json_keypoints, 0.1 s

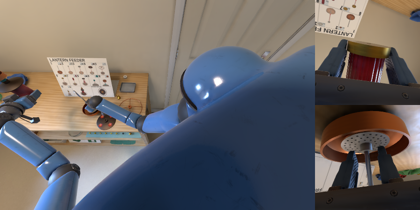R 708 6 896, 64 23 -73, -33 94 0, 36. L 800 174 1128, 86 -36 -38, 38 92 0, 65. Base. Camera 77 -49 1584, 34 -37 -86, -73 -68 0
{"right": {"points": [630.2, -21.4, 984.0, 716.8, -20.6, 896.5, 698.3, 31.8, 896.3]}, "left": {"points": [697.3, 216.7, 1172.8, 816.2, 213.3, 1127.5, 783.7, 134.8, 1127.7]}, "base": [0.0, 0.0, 0.000]}

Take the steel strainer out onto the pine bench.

{"right": {"points": [634.6, -20.0, 978.8, 721.4, -19.1, 891.5, 702.9, 33.3, 891.3]}, "left": {"points": [696.5, 216.8, 1173.7, 813.4, 208.2, 1128.6, 785.0, 139.8, 1128.8]}}
